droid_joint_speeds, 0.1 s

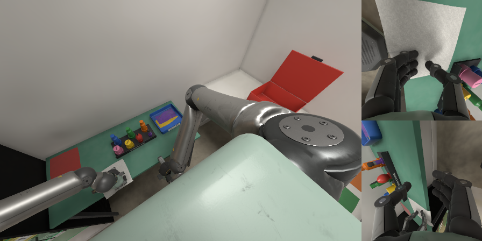R joints 67 13 -143 112 -15 -83 -20, 364 -72 38, 67 6 -74, -74 6 -67, 45, tips 0 -32 145, 23 31 147, 0 31 147, -23 31 147. L joints 64 37 -115 104 -42 -47 -35, 442 162 22, 34 0 -94, 94 -1 34, 14, tips 0 16 145, 23 -16 146, 0 -15 147, -23 -15 146. Torso joints 872. Base. Camera 114 -38 808, 48 -32 -82, -55 -83 0

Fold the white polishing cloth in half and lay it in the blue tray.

[0.00, 0.00, 0.00, 0.00, 0.00, 0.00, 0.00, 0.64, 0.000, 0.000, 0.000, 0.000, 0.000, 0.000, 0.000, 0.000, 0.000, 0.000, 0.000, 0.000, -0.08, -0.26, 0.13, -0.09, -0.24, -0.08, 0.23, 0.87, 0.000, 0.000, 0.000, 0.000, 0.000, 0.000, 0.000, 0.000, 0.000, 0.000, 0.010, -0.007, 0.000, 0.000, 0.000, 0.00]
